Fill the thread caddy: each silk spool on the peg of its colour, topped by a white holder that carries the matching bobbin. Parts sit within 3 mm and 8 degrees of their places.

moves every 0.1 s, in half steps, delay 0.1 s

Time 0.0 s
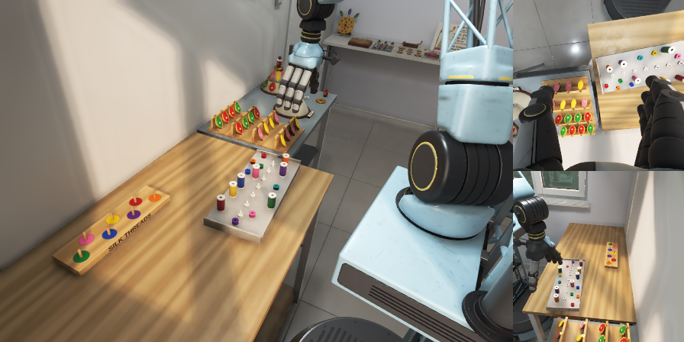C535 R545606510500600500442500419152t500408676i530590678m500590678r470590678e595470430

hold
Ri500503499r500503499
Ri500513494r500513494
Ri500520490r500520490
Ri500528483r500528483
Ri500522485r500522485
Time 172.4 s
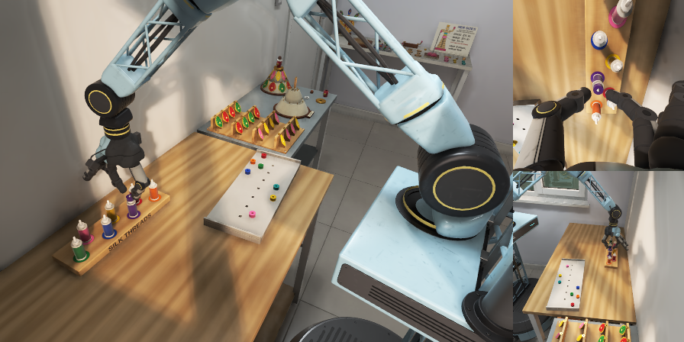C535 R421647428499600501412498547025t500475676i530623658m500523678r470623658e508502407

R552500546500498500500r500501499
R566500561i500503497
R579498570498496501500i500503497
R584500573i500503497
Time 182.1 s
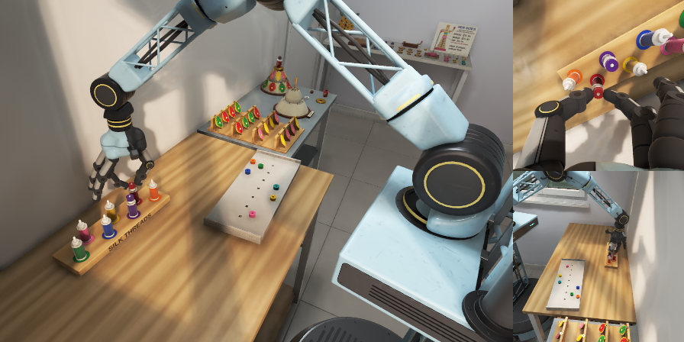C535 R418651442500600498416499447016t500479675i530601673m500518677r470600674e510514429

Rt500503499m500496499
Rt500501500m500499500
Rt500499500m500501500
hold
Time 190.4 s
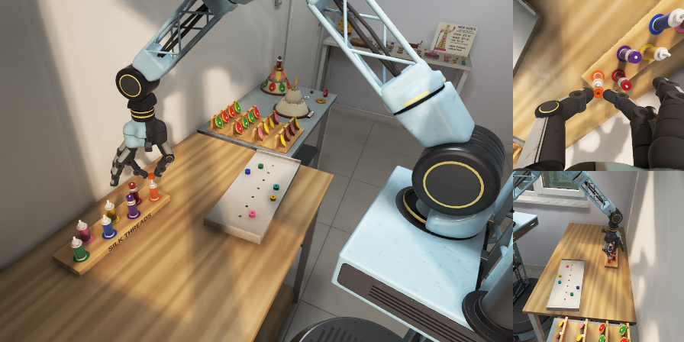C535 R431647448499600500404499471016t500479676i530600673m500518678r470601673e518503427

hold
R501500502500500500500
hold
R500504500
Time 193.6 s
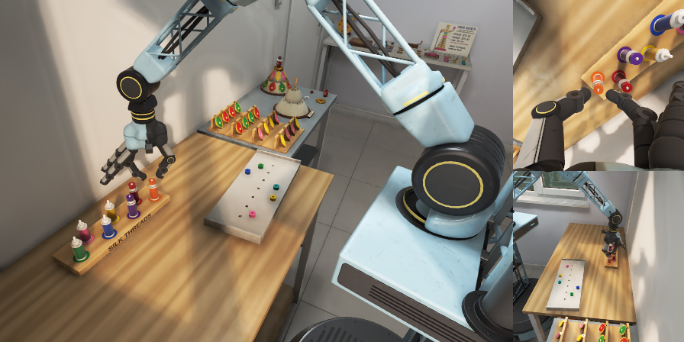C535 R432646448499600500405499470026t500474676i530624658m500523678r470624658e519502429

R556498533i500501499r500501499e533480516
R573498542r500503497e543474522
R585498548r500503497e550472524
R590500550r500505496e552474525
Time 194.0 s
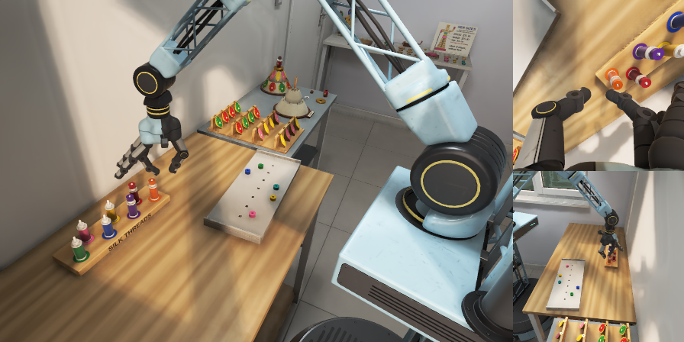C535 R444646455498600500405498470026t500474676i530625657m500523678r470621660e528497433

R590500550e554476523
R590500550r500505496e554478523
R590498550r500504497e553480521
R590500550r500502498e551480521
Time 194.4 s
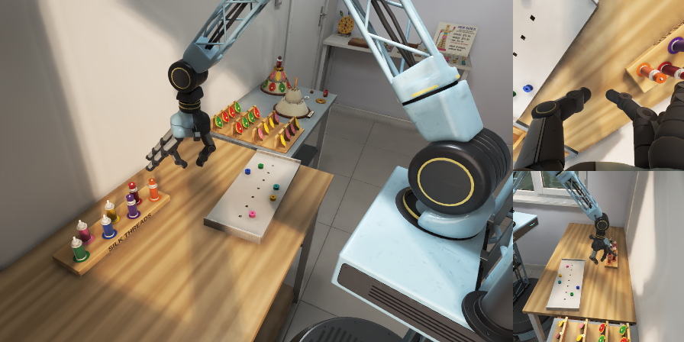C535 R464646466498600500405498470026t500474676i530625657m500523678r470624658e540492438

R590500550e551482521
R590502550e551486521
R590516550e547496527
R588532551e540506533
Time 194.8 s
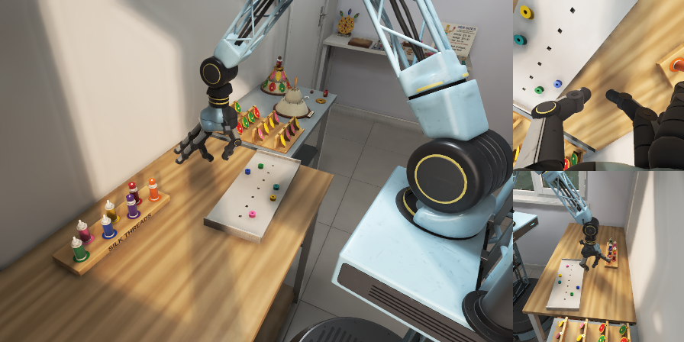C535 R483646477498600499405498470026t500474676i530625657m500523678r470623659e551489443

R583554546e525520541
R575572540e512532546
R556566531e505532540
R534546520e501524527
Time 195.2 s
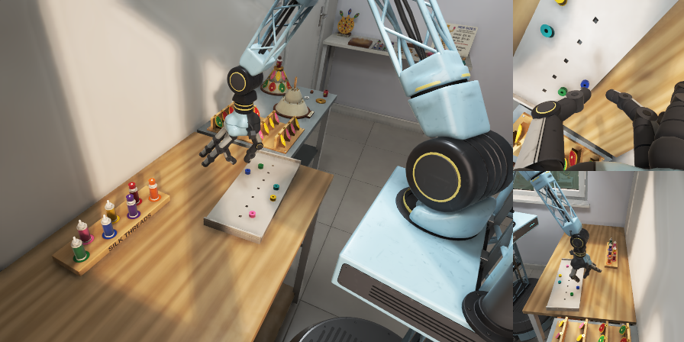C535 R500659486499600499405499470026t500474676i530625657m500523678r470623659e555494452

R517522510e499512513
R507508502e497502503
Re498498499
hold
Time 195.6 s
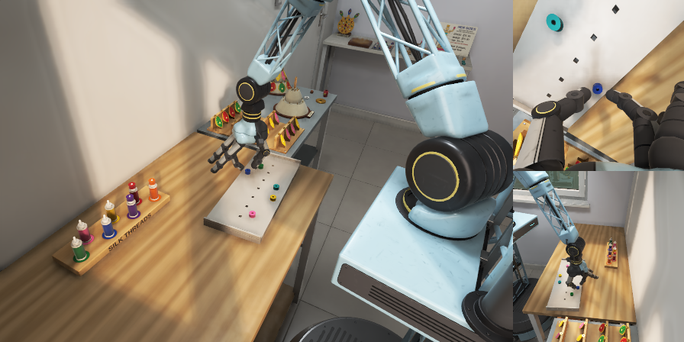C535 R503663488499600499405499470026t500474676i530625657m500523678r470623659e555496454

R500500500
R500504500
R500510500
R500514500
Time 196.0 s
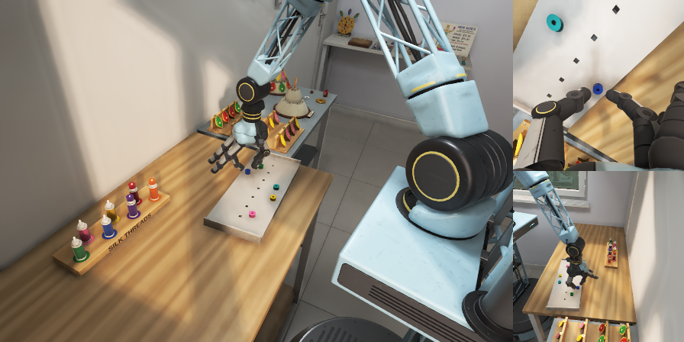C535 R503664488499600499405499470026t500474676i530625657m500523678r470623659e554497454

R500516500
R500512500
R500508500
hold
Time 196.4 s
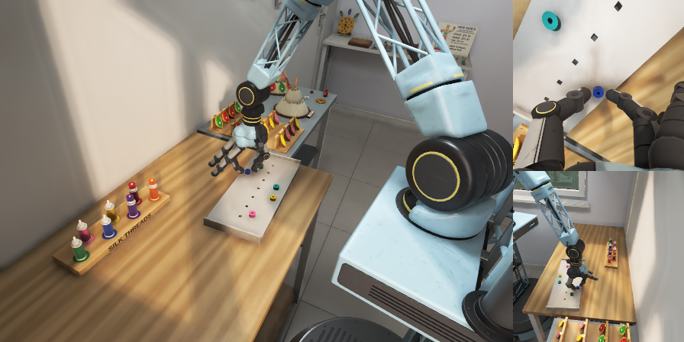C535 R503667488499600499405499470026t500474676i530625657m500523678r470623659e553498455

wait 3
R500502500
hold
hold
Rt500502500m500498500r500502498
Rt500504500m500495500
hold
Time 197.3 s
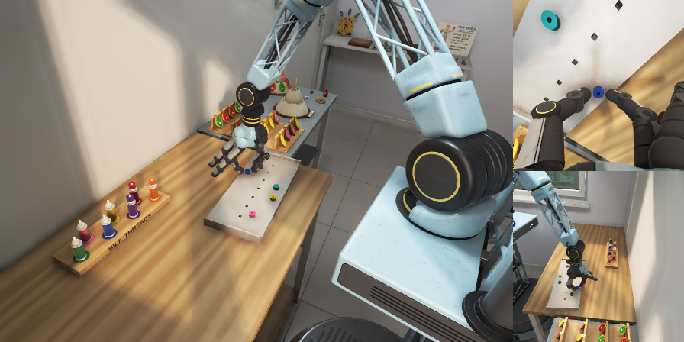C535 R504667488499600499405499470023t500475676i530625657m500522678r470622659e553498455

Rt500504500m500495500
Rt500501500i500499501m500498500
Rt500504499i500496504m500494498r500500499
R498500499t500505498i500493506m500493497r500496503
R498488499i500492507r500494505
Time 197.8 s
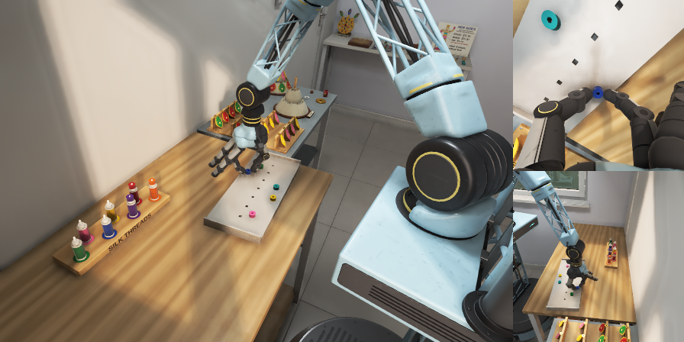C535 R504667488499600499405499470017t500478676i530623658m500518678r470620661e553498455

R498468499i500492507m500494498r500495504
R492440492t500505499i500495504r500497502
R478422481i500496503
R460416465i500497502
